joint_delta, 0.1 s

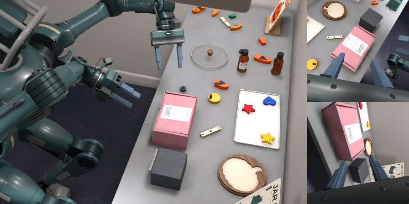R joints 134 -4 -107 117 -112 83 35, 414 73 156, 87 2 -50, 50 0 87, 50. L joints 102 61 -77 93 -61 76 -30, 506 222 205, 26 -61 -74, -92 -40 0, 60. Torso joints 130. Base. Camera 720 -854 1127, -17 68 -71, 97 25 1

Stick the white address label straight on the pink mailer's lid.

done
